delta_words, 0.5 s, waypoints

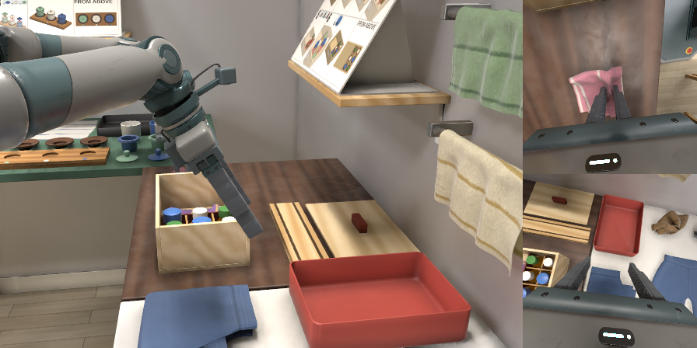R -22 340 733, 49 87 9, 19 0 -98, 90. L -210 516 1331, 0 100 1, -98 0 -19, 17. Base. Camera 532, 0 35 94, 100 0 0

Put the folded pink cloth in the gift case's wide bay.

R right 0 L down 5 tipaway 0 open 8 B500500500
